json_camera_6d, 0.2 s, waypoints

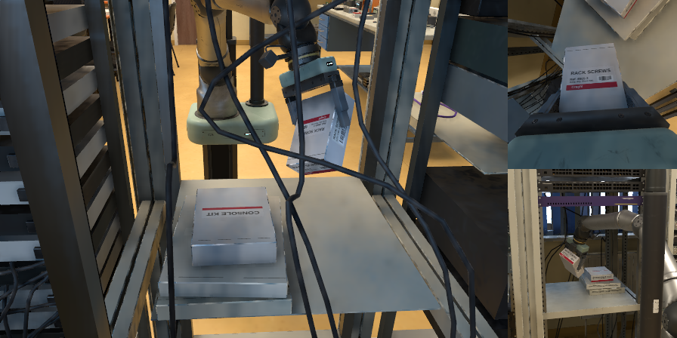R 132 -84 803, 28 96 9, -63 11 76, 99. Base. Camera 468, 1 -90 -43
{"arm": {"position": [0.132, -0.084, 0.803], "rotation": [-0.721, 0.269, -0.638, -0.635, 0.112, 0.765], "gripper": 0.099}, "base": [0.000, 0.000, 0.000]}

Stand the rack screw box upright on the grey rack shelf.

{"arm": {"position": [0.157, -0.082, 0.832], "rotation": [-0.788, 0.396, -0.470, -0.507, 0.014, 0.862], "gripper": 0.089}, "base": [0.000, 0.000, 0.000]}
